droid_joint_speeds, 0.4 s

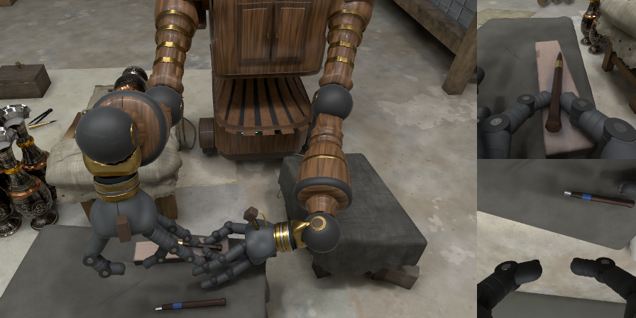R joints 60 8 64 6 -107 -106, 759 -305 172, 29 0 -96, -22 97 -7, 26, tips 0 -23 129, 23 103 129, 0 21 130, -23 101 131. L joints 51 -18 29 61 -82 -10, 637 -188 40, -16 -94 -32, -98 19 -8, 6, tips 0 12 145, 23 -78 145, 0 -12 147, -23 -79 145. Torso joints 120. Camera 1058 -163 684, -73 6 -68, 8 100 0

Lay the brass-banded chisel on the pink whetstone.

[-0.01, -0.07, -0.07, -0.14, 0.02, 0.56, 0.83, 0.000, 0.002, 0.000, 0.000, -0.002, 0.003, 0.000, -0.003, 0.000, 0.000, 0.000, 0.000, -0.04, 0.00, 0.14, -0.02, -0.06, 0.08, 0.88, 0.000, 0.028, 0.006, 0.000, 0.000, 0.000, 0.000, -0.036, 0.011, 0.000, 0.000, 0.000, 0.000]
